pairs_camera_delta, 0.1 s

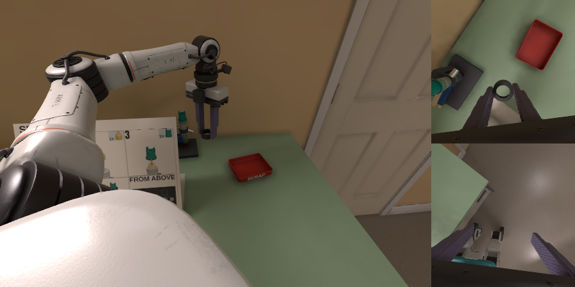R 371 157 84, 0 81 59, 57 48 -66, 128. L -28 -39 654, -1 81 59, 80 36 -48, 43. Base. Head 55 36. Camera 517, 0 -81 -59

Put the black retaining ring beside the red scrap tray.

L: position x=+33 y=+43 z=-13 rotation rx=-0.4 ry=+0.2 rz=-0.3 grip=-10 | base forward=+0 left=+0 turn_left=+0.0 | head pan=-0.1 tilt=+0.0
